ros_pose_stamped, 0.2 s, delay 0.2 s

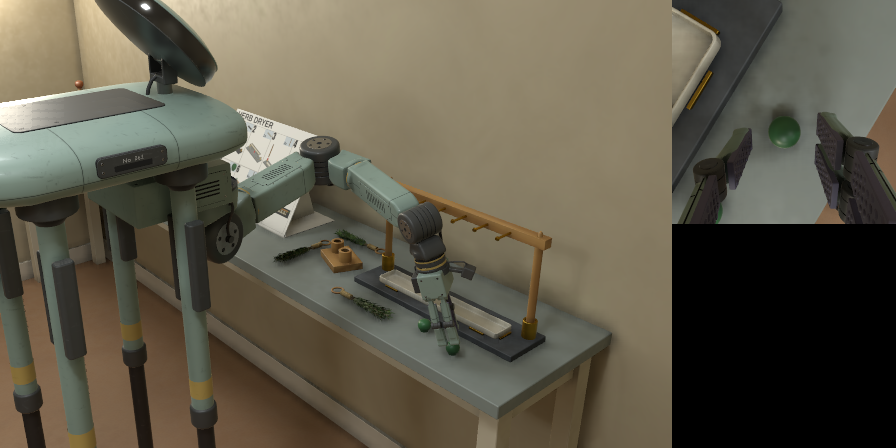R 571 -367 56, 16 -26 -95, -86 -51 0, 50. Base. Camera -527 -1239 892, 61 69 -40, 75 -66 1
pose: {position: {x: 0.5713, y: -0.3669, z: 0.0562}, orientation: {x: 0.858, y: -0.490, z: 0.136, w: 0.075}}
gripper: {position: 0.0499}
base: {forward: 0.0000, left: 0.0000, turn_left: 0.000}

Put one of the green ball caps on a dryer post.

pose: {position: {x: 0.5756, y: -0.3731, z: 0.0254}, orientation: {x: 0.857, y: -0.492, z: 0.135, w: 0.075}}
base: {forward: 0.0000, left: 0.0002, turn_left: 0.000}
